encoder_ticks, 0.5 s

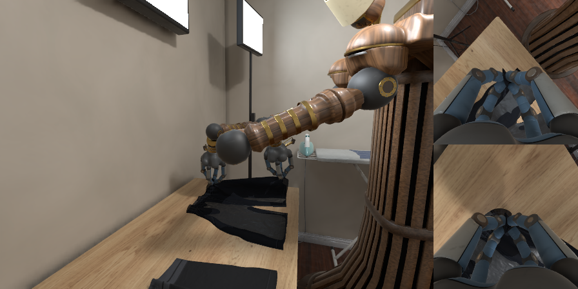R joints 19 69 -87 90 55 -102 -112, 714 -34 79, 15 -24 -96, -99 -2 -15, 10, tips 0 -11 177, 13 4 178, 0 19 175, -15 2 176. L joints 27 69 -100 132 70 -75 107, 364 -111 120, -14 -35 -93, -99 -1 15, 2, tips 0 12 176, 13 -4 176, 0 -9 174, -17 0 175. Torso joints 295. Camera 281 1061 465, 34 -93 -16, -94 -34 -2
2267,2829,1053,3071,2676,884,774,10,0,-11,177,13,4,178,0,19,175,-15,2,176,2361,2833,915,3552,2849,1193,3265,2,0,12,176,13,-4,176,0,-9,174,-17,0,175,295

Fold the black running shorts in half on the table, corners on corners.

2132,2926,955,3019,2696,847,888,0,0,17,156,-28,0,143,0,-15,150,24,0,146,2649,3002,779,3664,2973,1547,3071,0,0,-13,158,-23,0,147,0,23,147,18,0,150,295
